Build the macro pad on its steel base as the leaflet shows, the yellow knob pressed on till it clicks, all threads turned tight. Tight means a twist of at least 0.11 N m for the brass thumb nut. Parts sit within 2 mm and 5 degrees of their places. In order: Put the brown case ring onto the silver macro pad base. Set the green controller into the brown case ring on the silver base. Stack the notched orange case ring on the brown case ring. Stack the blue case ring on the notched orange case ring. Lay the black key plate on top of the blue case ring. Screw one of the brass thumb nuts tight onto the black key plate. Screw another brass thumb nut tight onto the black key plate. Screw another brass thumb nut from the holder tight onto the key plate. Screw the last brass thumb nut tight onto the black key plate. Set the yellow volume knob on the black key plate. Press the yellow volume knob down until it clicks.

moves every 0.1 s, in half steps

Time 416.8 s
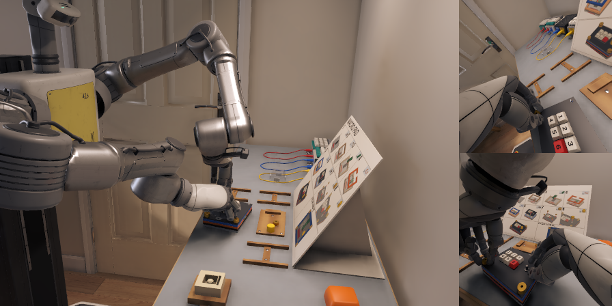C517 R499610466525580554597476490006t517540634i526561635m507563636r489544571e435543366 L499610496499600499473499404005t517461634i526441635m506438635r489456567e484505535

L499500503500622500500t502478492r500500497e482450518
L499500503501620497500t502478492r500499497
L500500504499620498500t502478492r500499497
L500500504500622500500t502478492
L500500504500620500500t501478492r500499498e494468576
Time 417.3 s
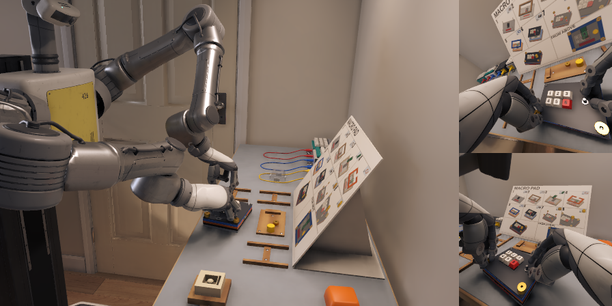C517 R499610466526580554597476490006t517540634i526561635m507563636r489544571e435543366 L498610496499600500403499476005t517460634i526441635m507437635r489455562e481495545

L500500504500620500500t501479492
Rm500511504 L502500504500604500500t501479491r499499499
L502500506500580500500t501479491r499499499e494488561
Rm500510504 L502500504499550498500t501479491
L502500504t501479492
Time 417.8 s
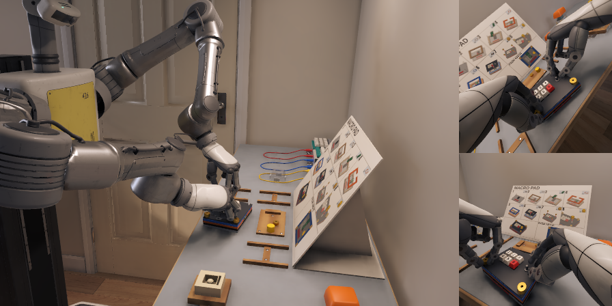C517 R499610466525580554597476490006t517540634i526561635m507563636r489544571e434543366 L498610496500600501414499551005t517460634i526441635m507437635r488454560e480490560

L502500504498506501500t501479492i497509496
Lt501479492
Lt501479492i497510496m499512494
Rm499509504 Lt501481493i497509496m500511495
L503500503500484500500t500492497i499504498m500505498
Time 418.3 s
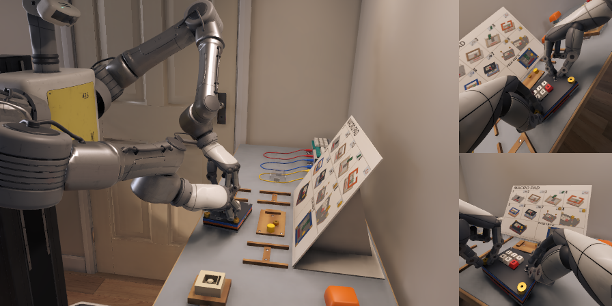C517 R499610466525580554597476490006t517540634i526561635m507563636r489544571e435543366 L498610496500600500415500553005t517460634i526440635m506437635r488454560e480491562

L503500503500460500500t500501500i501500500m501500500
L503500501500430500500m500499500e503508445
L503500501500402500500i500499500
L502500499503388501500t500500499m499499500e503520412
Rt496477503m499508504 L504502498503382501500t500500499i499498500m500498500
